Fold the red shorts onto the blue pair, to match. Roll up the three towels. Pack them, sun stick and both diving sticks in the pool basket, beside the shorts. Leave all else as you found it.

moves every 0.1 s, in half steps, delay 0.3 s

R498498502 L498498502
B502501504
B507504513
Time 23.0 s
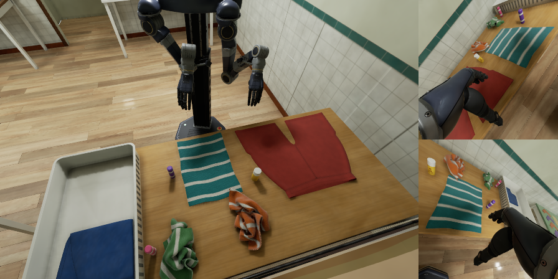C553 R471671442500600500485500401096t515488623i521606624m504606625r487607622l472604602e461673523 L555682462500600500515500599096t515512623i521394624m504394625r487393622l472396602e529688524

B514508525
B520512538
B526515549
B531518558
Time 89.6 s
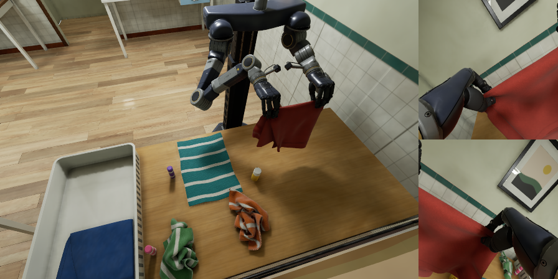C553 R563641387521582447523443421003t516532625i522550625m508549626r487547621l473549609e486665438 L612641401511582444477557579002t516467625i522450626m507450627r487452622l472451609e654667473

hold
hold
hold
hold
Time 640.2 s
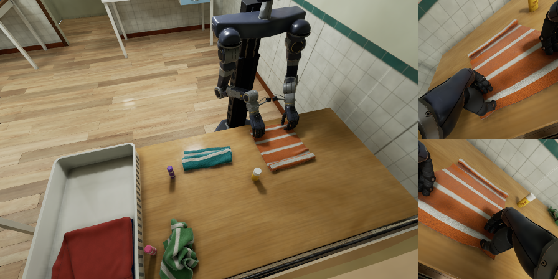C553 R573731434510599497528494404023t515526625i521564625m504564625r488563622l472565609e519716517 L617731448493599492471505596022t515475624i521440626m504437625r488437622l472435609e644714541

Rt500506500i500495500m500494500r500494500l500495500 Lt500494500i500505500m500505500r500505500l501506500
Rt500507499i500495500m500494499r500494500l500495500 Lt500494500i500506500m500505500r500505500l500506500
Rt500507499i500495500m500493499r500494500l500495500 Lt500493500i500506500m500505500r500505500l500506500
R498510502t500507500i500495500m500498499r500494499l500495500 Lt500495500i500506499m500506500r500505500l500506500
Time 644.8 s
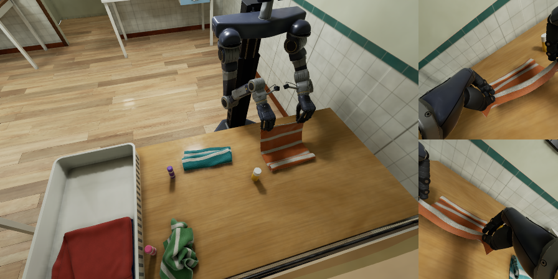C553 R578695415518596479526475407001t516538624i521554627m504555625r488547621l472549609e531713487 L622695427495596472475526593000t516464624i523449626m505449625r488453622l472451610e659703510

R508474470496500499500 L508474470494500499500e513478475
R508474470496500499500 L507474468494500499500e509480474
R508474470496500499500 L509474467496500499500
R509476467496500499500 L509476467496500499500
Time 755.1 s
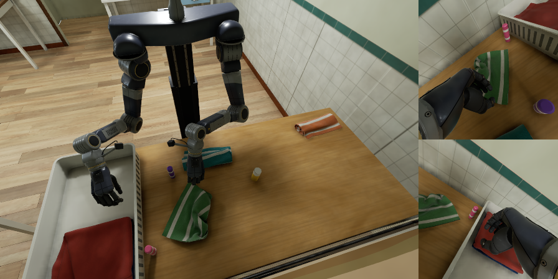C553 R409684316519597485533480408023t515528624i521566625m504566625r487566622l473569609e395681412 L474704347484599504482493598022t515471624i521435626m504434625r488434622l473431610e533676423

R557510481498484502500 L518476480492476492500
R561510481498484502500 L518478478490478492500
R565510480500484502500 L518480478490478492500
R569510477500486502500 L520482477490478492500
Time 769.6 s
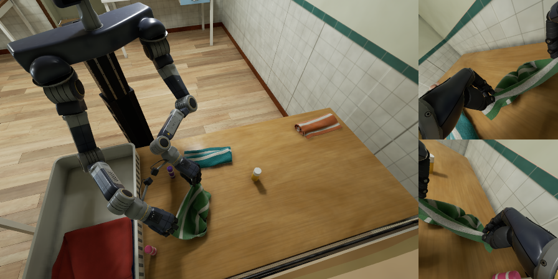C553 R461702297524597500590478462000t516539625i521553626m503551626r487547622l472549610e368677355 L479702339518597483411523538000t516464625i522449626m504450626r488453622l472451609e467671434

R508446508496502493500 L513446505496504491500
R506446509496504491500 L513446505496504491500
R506446509496504491500e499496494 L511446506496504491500
R504446509496504493500e498494490 L510446506496504491500
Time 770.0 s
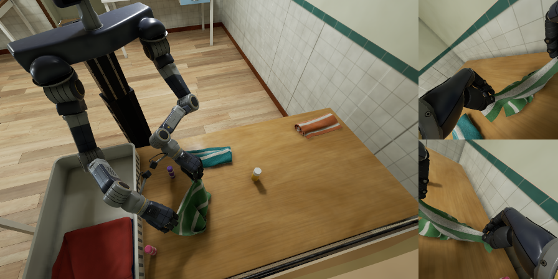C553 R463690298530595496587471460000t516539625i521553626m503552627r487547622l472549610e369677355 L482690340523595480413530540000t516464625i522449626m504450626r488453622l472451609e469670435

R502446508494504493500 L510446506496504493500
R500448510494504493500 L510446506494504493500e518486498
R500446510496504493500 L508448507494504493500e518484498
R502446510496506493500 L508448507496506493500
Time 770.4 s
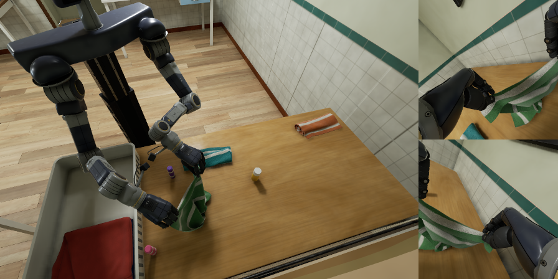C553 R464678299536593492583464458000t515539625i521553626m503552627r487547622l472549610e368676354 L485678340529593476417537542000t516464625i522448626m504450626r488453622l472451609e472668434

R500446510496506493500 L508448507496506493500
R500446510496504493500 L506448507496504493500
R498446511496504493500 L506446507496504493500
R498446511496504493500 L506446507496506493500
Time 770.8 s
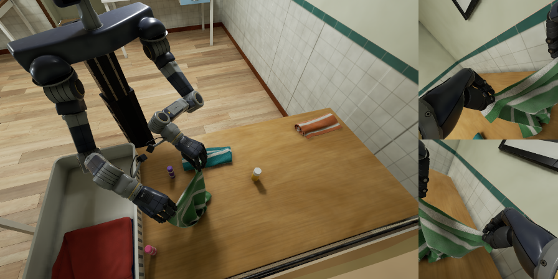C553 R465667301541590487579458456000t515539625i521553626m503552627r487547622l472549610e369675353 L487667341533590472421543544000t516464625i522448626m504450626r488453622l472451609e475665434

R498450511494504493500 L504450507496504493500
R498470509 L501470506497502497500
R499490504500502498500 L500490502
hold
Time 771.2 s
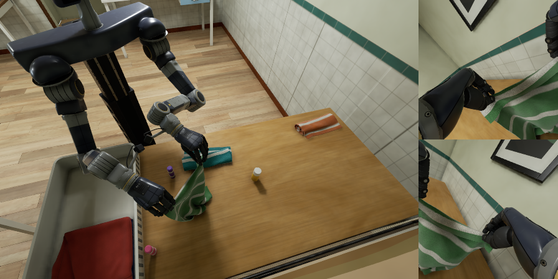C553 R465655302545588483576452455000t515539625i521553626m503552627r487547622l472549610e371673351 L488655342537587468425548546000t516464625i522448626m504450626r488453622l472451609e478662433

hold
hold
hold
R499498504
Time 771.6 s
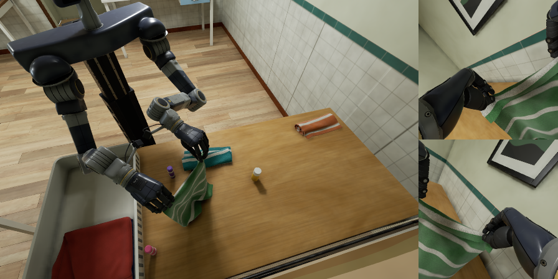C553 R465653302546587482574451454000t515539625i521553626m503552627r487547622l472549610e371673351 L489652342537587467426549546000t516464625i522448626m504450626r488453622l472451609e478662433

hold
R498494502 L499494504e506492501
R498482502e499482494 L498482502e506480501
R498470502e499468496 L498470502e502470502
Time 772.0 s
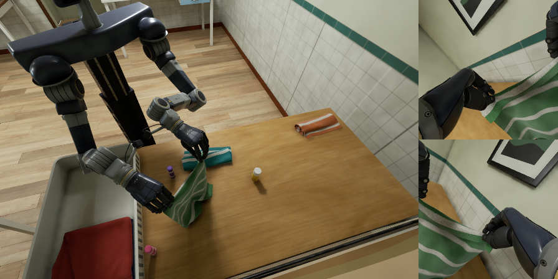C553 R465653303546587482574451454000t515539625i521553626m503552627r487547622l472549610e371673351 L489652342537587467426549546000t516464625i522448626m504450626r488453622l472451609e478662433

R499460504e502460498 L498460502e500462502
R499450504e503454495 L499452504e502458498
R498446502e506452490 L499446504e501454496
R498452502e505456495 L498452502e502456498
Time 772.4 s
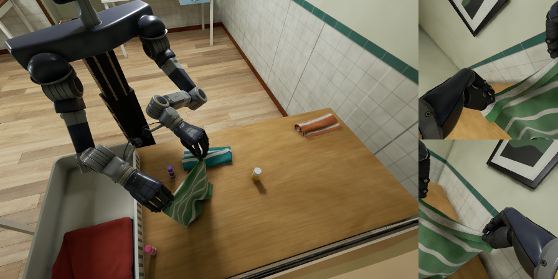C553 R465648302546587482574451454000t515539625i521553626m503552627r487547622l472549610e371668351 L489648342537587467426549546000t516464625i522448626m504450626r488453622l472451609e479655433

R500458502e503458497 L498458502e500460500
R500462502e500460500 L500462502e500462502
R498460502e500460500 L500462502e500462502
R499458504e502458498 L499460504e500460502
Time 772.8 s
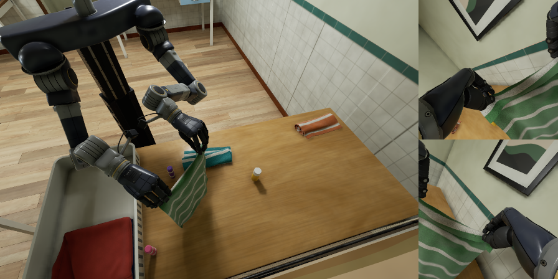C553 R465637303546587482574451454000t515539625i521553626m503552627r487547622l472549610e371658350 L489637342537587467426549546000t516464625i522448626m504450626r488453622l472451609e479646432

R499458504e502458498 L499458504e500460502
R498458502e502458500 L498458502e500460500
R498456502e503458497 L498456502e500458500
R498460502e502458498 L498458502e502460502
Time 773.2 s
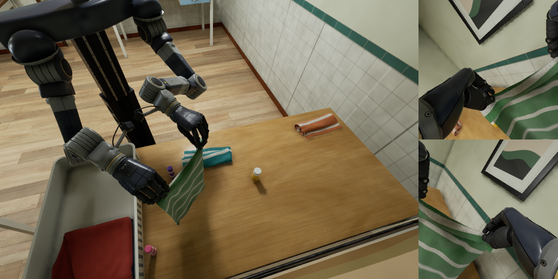C553 R465628303546587482574451454000t515539625i521553626m503552627r487547622l472549610e371649350 L489628342537587467426549546000t516464625i522448626m504450626r488453622l472451609e479637432

R499460504e502460500 L500460502e500460502
R499460504e502458500 L501460504e500460502
R501458504e502458498 L499458504e500460502
R500462502e502460500 L499464504e500462502
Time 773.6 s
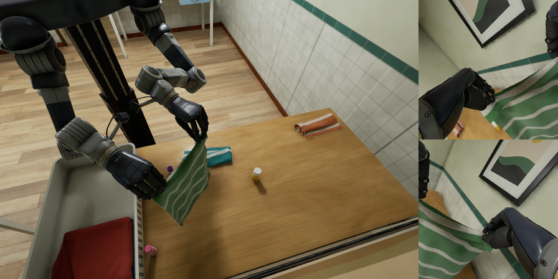C553 R465619302546587482574451454000t515539625i521553626m503552627r487547622l472549610e371640350 L489619342537587467426549546000t516464625i522448626m504450626r488453622l472451609e479628432

R498472502e499464504 L498472502e499466506
R498486502e499478504 L498484502e499480504
hold
hold
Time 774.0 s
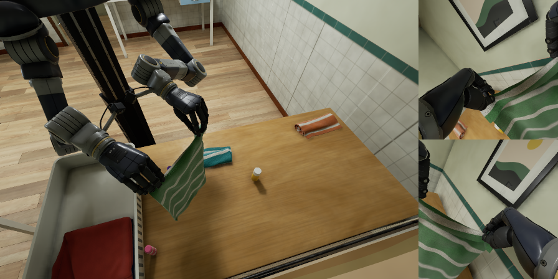C553 R465611302546587482574451454000t515539625i521553626m503552627r487547622l472549610e371631350 L489611342537587467426549546000t516464625i522448626m504450626r488453622l472451609e479619433

hold
R499496504
L499498504
hold
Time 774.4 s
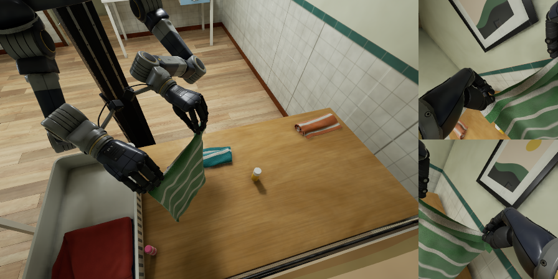C553 R465610302546587482574451454000t515539625i521553626m503552627r487547622l472549610e371631351 L489610342537587467426549546000t516464625i522448626m504450626r488453622l472451609e478619433

hold
hold
hold
hold
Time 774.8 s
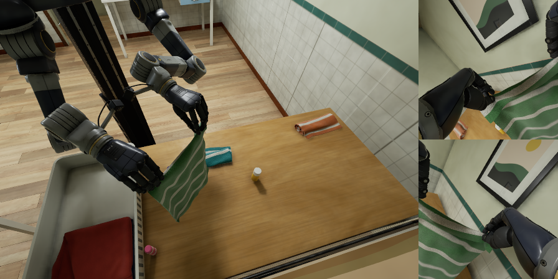C553 R465610303546587482574451454000t515539625i521553626m503552627r487547622l472549610e371631351 L489610342537587467426549546000t516464625i522448626m504450626r488453622l472451609e478619433

hold
hold
hold
hold
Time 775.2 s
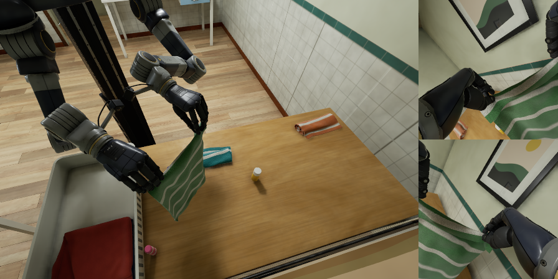C553 R465610303546587482574451454000t515539625i521553626m503552627r487547622l472549610e371631351 L489610342537587467426549546000t516464625i522448626m504450626r488453622l472451609e478619433

hold
hold
hold
hold
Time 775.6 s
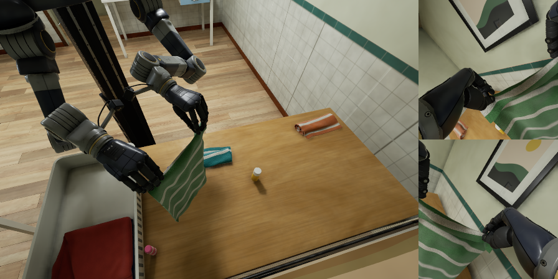C553 R465610303546587482574451454000t515539625i521553626m503552627r487547622l472549610e371631351 L489610342537587467426549546000t516464625i522448626m504450626r488453622l472451609e478619433

hold
hold
hold
hold
